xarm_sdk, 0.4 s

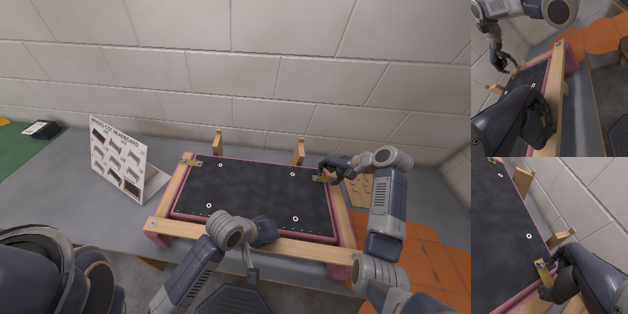R 569 -283 197, 0 1 -100, 82 57 0, 30, tips 15 15 123, 15 77 124, 6 43 71, -10 40 63, -21 39 57. L 293 -54 159, 1 -3 -100, -49 87 -4, 0, tips 18 -40 103, 20 -53 104, 6 -44 72, -10 -41 64, -21 -40 58. Base. Camera 109 11 769, 66 11 -74, 16 -99 0
right.set_servo_cartesian([568.7, -283.0, 197.1, -180.0, -0.4, 124.8])
right.set_gripper_position(263)
right.move_thumb(15.5, 15.5, 123.4)
right.move_index(15.5, 77.0, 123.8)
right.move_middle(6.4, 43.3, 71.3)
right.move_ring(-9.9, 40.0, 63.4)
right.move_little(-21.1, 39.3, 57.2)
left.set_servo_cartesian([293.0, -54.2, 159.1, -177.9, -0.3, -150.4])
left.set_gripper_position(0)
left.move_thumb(17.9, -39.7, 103.0)
left.move_index(19.7, -53.4, 104.0)
left.move_middle(6.0, -43.9, 72.3)
left.move_ring(-9.6, -40.6, 64.4)
left.move_little(-21.3, -39.8, 57.5)
base.move(0.0, 0.0, 0.0)

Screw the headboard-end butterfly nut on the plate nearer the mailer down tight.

right.set_servo_cartesian([573.4, -278.5, 191.4, -179.9, -0.5, 123.3])
right.set_gripper_position(324)
right.move_thumb(15.5, 12.1, 110.9)
right.move_index(15.6, 80.3, 110.3)
right.move_middle(6.4, 43.3, 74.3)
right.move_ring(-9.9, 40.1, 66.5)
right.move_little(-21.5, 39.2, 59.5)
left.set_servo_cartesian([293.5, -53.3, 151.8, -178.5, -0.2, -150.3])
left.move_thumb(17.9, -36.8, 105.7)
left.move_index(18.7, -57.8, 107.6)
left.move_middle(5.9, -44.0, 72.5)
left.move_ring(-9.6, -40.6, 64.7)
left.move_little(-20.7, -39.9, 56.9)
base.move(0.1, -0.1, 0.0)
